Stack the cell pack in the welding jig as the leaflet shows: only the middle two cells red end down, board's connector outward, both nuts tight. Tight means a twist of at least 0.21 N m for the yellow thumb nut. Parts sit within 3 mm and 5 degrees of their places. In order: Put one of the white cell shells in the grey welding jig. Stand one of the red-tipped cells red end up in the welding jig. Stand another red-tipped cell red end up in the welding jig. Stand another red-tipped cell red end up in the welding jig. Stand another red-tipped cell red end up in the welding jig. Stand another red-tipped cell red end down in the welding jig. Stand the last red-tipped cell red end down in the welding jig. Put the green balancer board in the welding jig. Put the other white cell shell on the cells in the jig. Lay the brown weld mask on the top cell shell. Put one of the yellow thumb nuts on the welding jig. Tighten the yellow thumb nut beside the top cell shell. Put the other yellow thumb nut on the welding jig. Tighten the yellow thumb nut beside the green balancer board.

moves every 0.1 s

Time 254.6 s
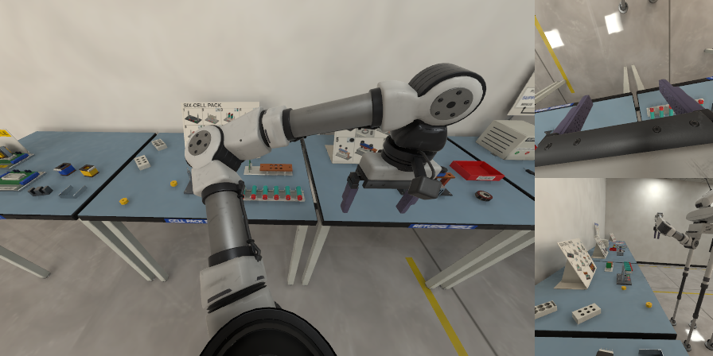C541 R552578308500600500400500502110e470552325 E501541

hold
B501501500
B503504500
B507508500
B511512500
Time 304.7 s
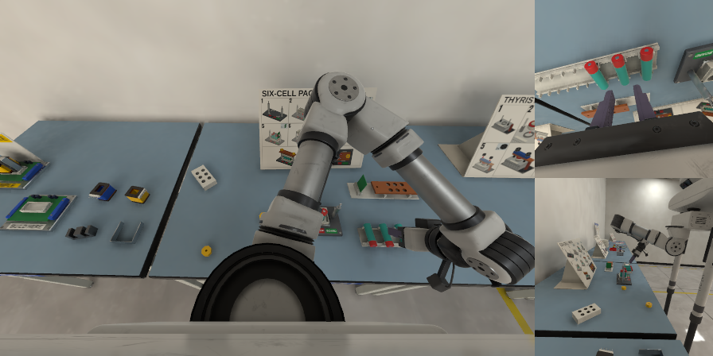C553 R591628294502585553400500503032e527548325 E500553

R537510504523500500500e562498468
R527507504517500500500e544498473
R517504503511500500500
R508502502
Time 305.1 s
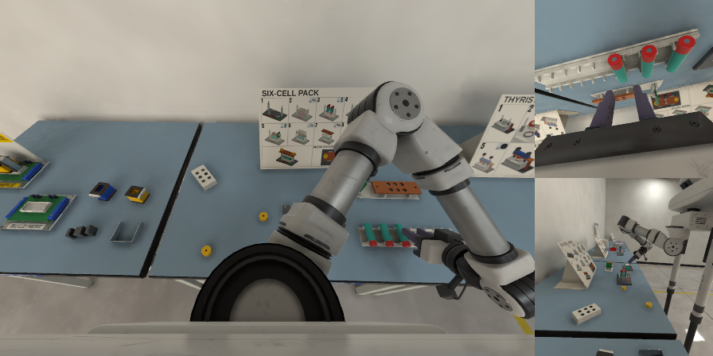C553 R601630295502572570400500503032e547547315 E500553

R502501501502500500500
R500501501
hold
hold
hold
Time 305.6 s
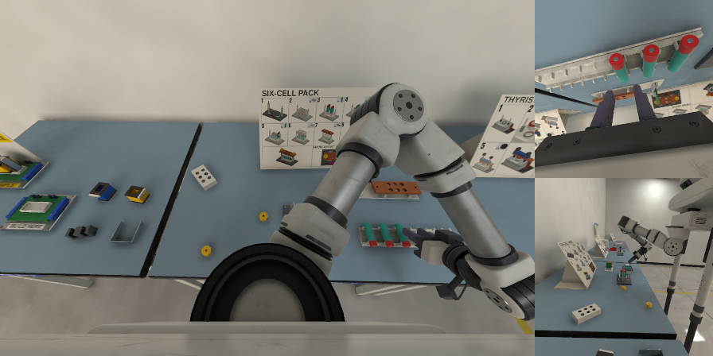C553 R602631295502570571400500503032e548548314 E500553

R499506501
R499512501
R500519501
R500522501
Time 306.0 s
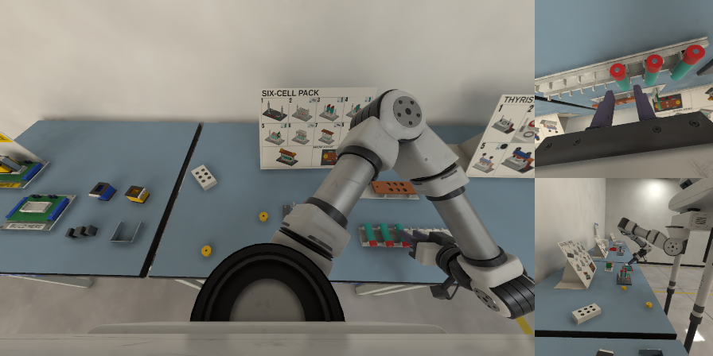C553 R601636296502571571400500503032e549550314 E500553

R499520501
R500514500500499500468
R500507500
R500503500
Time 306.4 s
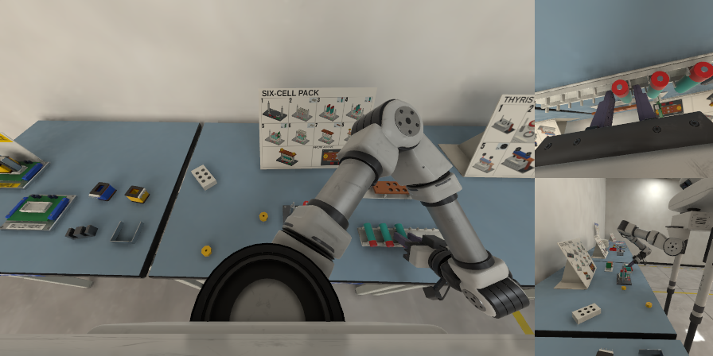C553 R601642296501570571400500502032e551555314 E500553

hold
hold
hold
hold
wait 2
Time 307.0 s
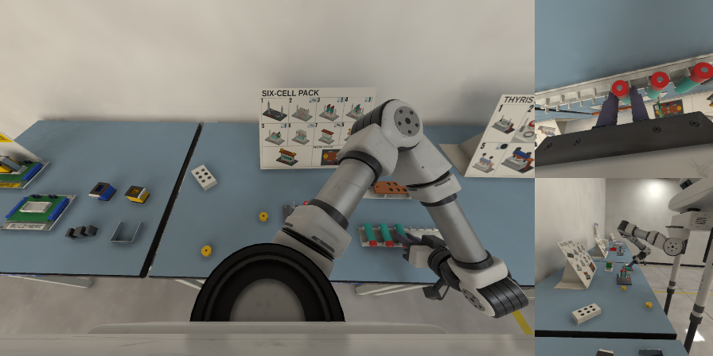C553 R601642296501570571400500502020e551555314 E500553

R500493500
R499485501499500500500
R495474504492500500500
R488466508485500500500
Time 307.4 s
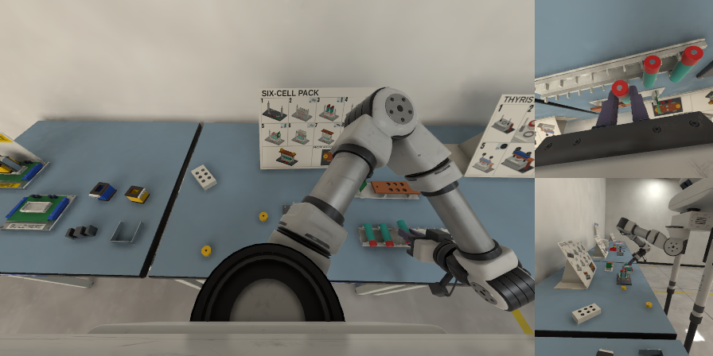C553 R600634297501576565400500502020e546550316 E500553

R482461513478500501500e437481529
R477463516474500501500e426502534
R472470521473500501500e421515532
R467478525473500501500e421518524
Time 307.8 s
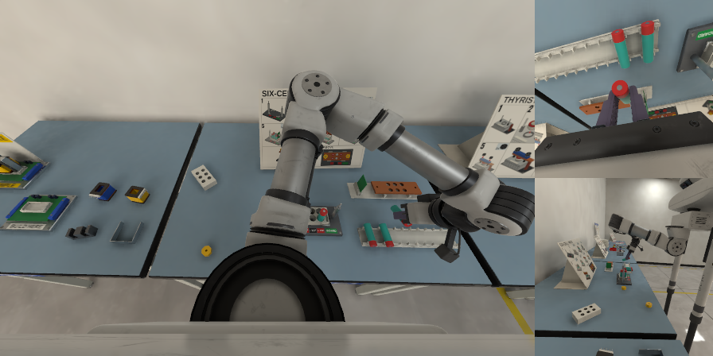C553 R590620304500594534400499503020e518549329 E500553

R463484528472500501500
R460488530472499501500e427519508
R459491530472499501500e436519502
R459491527472500501500
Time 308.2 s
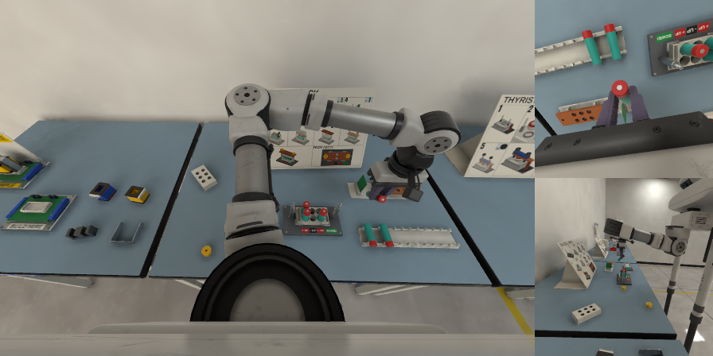C553 R573615316499600494400499502020e487557333 E500553

R459493521473500501500
R458495514473500501500
R456498504473500501500
R455500497473500501500
